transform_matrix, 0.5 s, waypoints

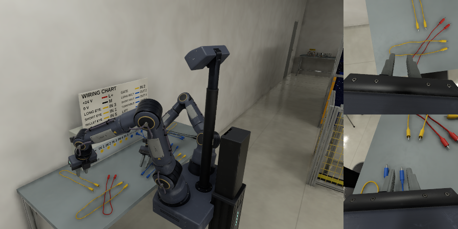R 408 -11 59, -17 69 -70, 97 24 0, 26. L 408 408 253, 37 -7 -93, -21 -98 0, 26. Base. Camera -421 873 890, 53 -76 -37, -81 -58 2
right matrix: -0.167 0.972 -0.167 0.408 0.684 0.237 0.690 -0.011 0.710 0.001 -0.705 0.059; gripper: 0.026
left matrix: 0.907 -0.207 0.367 0.408 -0.194 -0.978 -0.074 0.408 0.374 -0.004 -0.927 0.253; gripper: 0.026
base: 0.000 0.000 0.000

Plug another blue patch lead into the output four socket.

right matrix: -0.157 0.975 -0.160 0.408 0.687 0.224 0.691 -0.005 0.710 -0.002 -0.704 0.017
left matrix: 0.907 -0.207 0.366 0.408 -0.194 -0.978 -0.074 0.407 0.374 -0.004 -0.927 0.253
